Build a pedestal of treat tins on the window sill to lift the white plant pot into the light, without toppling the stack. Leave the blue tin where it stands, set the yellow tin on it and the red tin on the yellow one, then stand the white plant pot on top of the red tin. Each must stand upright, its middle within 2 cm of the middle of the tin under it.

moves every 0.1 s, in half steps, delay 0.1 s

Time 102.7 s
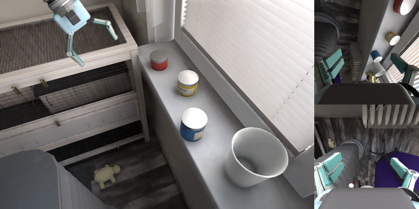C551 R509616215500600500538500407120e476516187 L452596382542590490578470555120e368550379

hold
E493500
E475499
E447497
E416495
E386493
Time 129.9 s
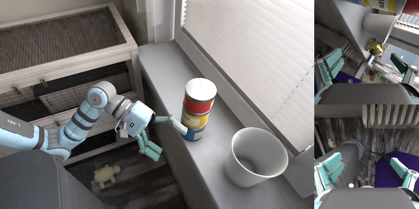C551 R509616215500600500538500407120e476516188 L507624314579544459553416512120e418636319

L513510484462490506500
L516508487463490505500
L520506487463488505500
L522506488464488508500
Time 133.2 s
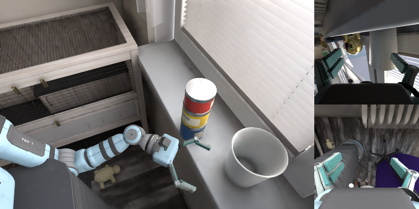C551 R509631215500600500538500407120e476531188 L530644305589509456545487588120e423650310

L509502501
L519502500
L529502500500498500500
L538504501
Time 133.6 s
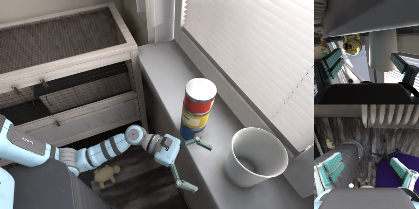C551 R509631215500600500538500407120e476531188 L532645305589509456545487588120e425649311

L544504502500494500500
L548504507500490500500
L546502513500486500500
L546502518500484500500
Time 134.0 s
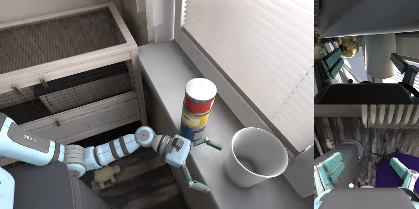C551 R509631215500600500538500407120e476531188 L541645306591508459542487590120e431645311

L546502518502484501500
L544502517502482501500
L545502512500484500500
L541504507500486500500
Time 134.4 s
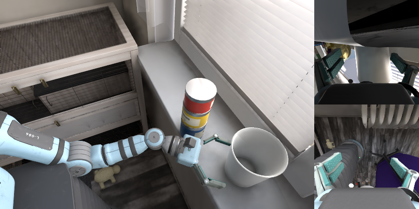C551 R509631215500600500538500407120e476531188 L551646310595508470531487594120e439639312

L535504501501488503500
L533504497501490503500
L529502495500492500500
L527502496500494500500
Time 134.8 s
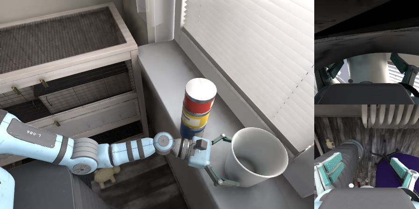C551 R509631215500600500538500407120e476531188 L558647310597509476525487596120e443635312

L522502495500494500500
L519502496
L514502497
L510502499501498503500
